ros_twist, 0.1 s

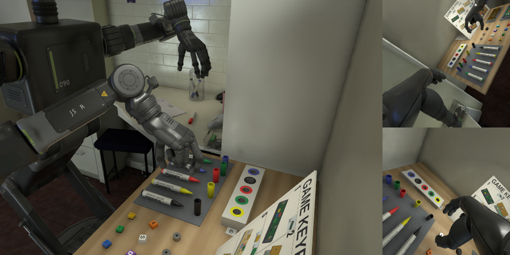R 510 -102 151, 1 0 -100, 97 23 1, 55, tips 15 11 125, 24 79 126, 6 82 125, -10 40 66, -21 39 60. L 336 274 266, 0 -1 -100, -91 42 -1, 96, tips 15 12 123, 21 -106 124, 4 -106 125, -13 -107 122, -28 -104 102. Base. Camera 778 -550 513, -42 79 -45, 88 47 1

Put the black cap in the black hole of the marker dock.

right_twist: {linear: {x: 0.054, y: 0.030, z: -0.084}, angular: {x: 0.00, y: 0.00, z: 0.00}}
right_gripper: {position: 0.050}
right_thumb: {thumb_x: 0.000, thumb_y: 0.000, thumb_z: 0.000}
right_index: {index_x: 0.000, index_y: -0.016, index_z: 0.000}
right_middle: {middle_x: 0.000, middle_y: 0.000, middle_z: 0.000}
right_ring: {ring_x: 0.000, ring_y: 0.000, ring_z: 0.000}
right_little: {little_x: 0.000, little_y: 0.000, little_z: 0.000}
left_twist: {linear: {x: 0.000, y: 0.000, z: 0.000}, angular: {x: 0.00, y: 0.00, z: 0.00}}
left_gripper: {position: 0.096}
left_thumb: {thumb_x: 0.000, thumb_y: 0.000, thumb_z: 0.000}
left_index: {index_x: 0.000, index_y: 0.000, index_z: 0.000}
left_middle: {middle_x: 0.000, middle_y: 0.000, middle_z: 0.000}
left_ring: {ring_x: 0.000, ring_y: 0.000, ring_z: 0.000}
left_little: {little_x: 0.000, little_y: 0.000, little_z: 0.000}
cmd_vel: {linear: {x: 0.000, y: 0.000}, angular: {z: 0.00}}
